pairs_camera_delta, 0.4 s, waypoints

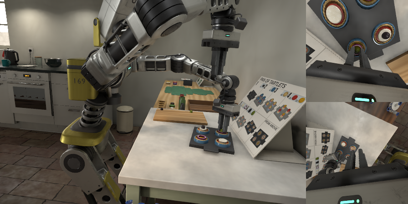R 205 -99 618, -5 97 25, -90 7 -44, 12. L 314 119 874, -5 97 25, -49 -24 84, 16. Base. Camera 362, 5 -97 -25

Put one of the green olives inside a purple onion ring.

R: position x=+0 y=+1 z=+1 rotation rx=+0.0 ry=+0.1 rz=+0.1 | L: position x=+0 y=+0 z=+0 rotation rx=-0.1 ry=-0.3 rz=-0.5 grip=+15 | base forward=+0 left=+0 turn_left=+0.0
